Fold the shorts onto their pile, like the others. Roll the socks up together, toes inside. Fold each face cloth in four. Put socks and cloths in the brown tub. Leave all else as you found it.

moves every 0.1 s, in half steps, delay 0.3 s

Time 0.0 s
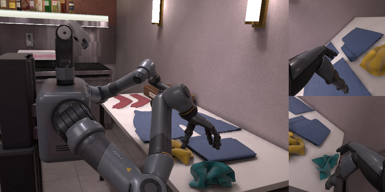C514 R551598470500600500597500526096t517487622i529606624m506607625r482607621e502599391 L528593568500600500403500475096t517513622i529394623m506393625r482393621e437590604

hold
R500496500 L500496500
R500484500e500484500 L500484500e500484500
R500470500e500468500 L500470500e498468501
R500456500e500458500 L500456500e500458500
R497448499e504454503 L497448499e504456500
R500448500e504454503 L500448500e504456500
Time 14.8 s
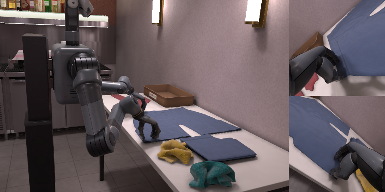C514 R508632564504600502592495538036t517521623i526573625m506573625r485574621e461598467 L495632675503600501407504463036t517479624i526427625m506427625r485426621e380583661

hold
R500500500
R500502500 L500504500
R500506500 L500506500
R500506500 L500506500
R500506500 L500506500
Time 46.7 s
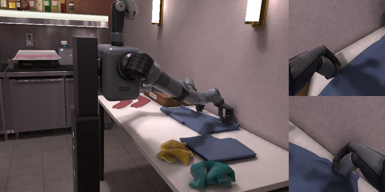C514 R632631642513599506590486541007t517535623i525559625m506558625r486559621e544571563 L602631688503600502416504447007t517465623i525441625m506442625r486442621e489585669

R472472489497480504500t500496501 L493472490499526503500
R467474488496474504500t500495500i500504500m500504500r500504500 L493474490498532501500t500504500i500496500m500496500r500496500
R460474487496470504500t500498500i500502500m500501500r500502500 L492472488498534501500t500502500i500498500m500498500r500497500
R452474484496468504500t500494500i501506500m500506500r499506500 L490474485501534502500t500506500i501494500m500494500r499494500
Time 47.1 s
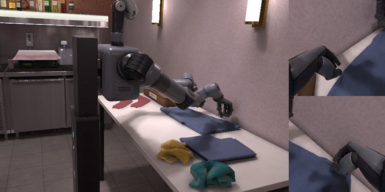C514 R627623639512599507586486549011t517533624i525561625m506561625r486561621e548576551 L600623685503600502409503459012t517467623i525439625m506439625r486439621e486582674

R445476485496468504500t500499500i500502500m500501500r500501500 L491474482501534502500t500502500i500498500m500498500r500498500
R440478483496470504500t500493500i501506500m500507500r499506500 L491476482498534501500t500507500i501493500m500493500r499494500
R436478483496470504500t500499500i500501500m500501500r500501500 L491478482498534501500t500502500i500498500m500498500r500498500
R430480481496470504500t500493500i501506500m500506500r499506500e503504453 L489480483499534503500t500507500i501493500m500493500r499493500
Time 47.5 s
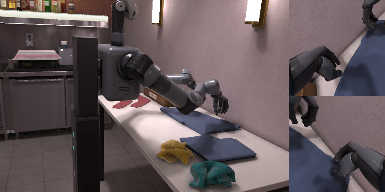C514 R618617636508600505573490567020t517529624i525565625m506565625r486565621e550579541 L598617682502600501401502483020t517471624i525435625m506435625r486434621e483579678

R423482481496470506500t500499500i500501500m500501500r500501500 L487482479499534503500t500502500i500499500m500499500r500498500
R417486481496470506500t500494500i501506500m500506500r499506500 L488484477498534501500t500507500i501494500m500494500r499494500
R411490480494468505500t500499500i500501500m500501500r500501500 L488488477498534501500t500502500i500499500m500499500r500499500
R407492480494468505500t500494500i501506500m500506500r499506500 L488490477501532502500t500507500i501493500m500493500r499494500
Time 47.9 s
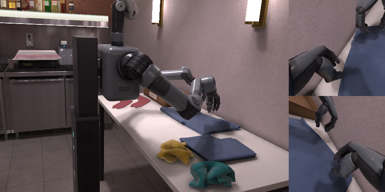C514 R603612632505600504556494582029t517524624i526569625m506569625r485570621e550582531 L596613678501600500400501509030t517476624i526430625m506429625r485429621e482576681

R410494481496472504500t500491500i501509500m500509500r499509500 L488492477501530502500t500508500i501492500m500492500r499493500
R442498487497482504500 L492496484498520501500m500493500
R480500496
Li500499500
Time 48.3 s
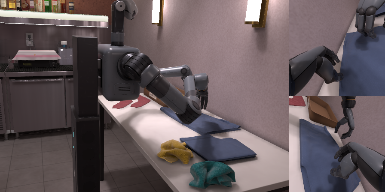C514 R584610627502600501536498593037t517520624i526574625m506574625r485574621e549584522 L593610673501600501406500533040t517482624i526425625m506425625r485425621e482573683

Lr500499500
R500500500
hold
L498500501
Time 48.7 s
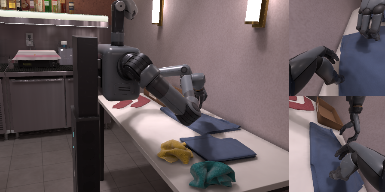C514 R579610626500600500531500595052t517513624i527581625m506581625r484581621e548585519 L593610672500600500408500539052t517487624i527419625m506419625r484419621e482573683

R499500503 L497500504 B500500498
R497500504 L496500504501498502500 B501500496
R496500504 L493500504 B502500493
R494500505500498500500 L491500504 B502500491
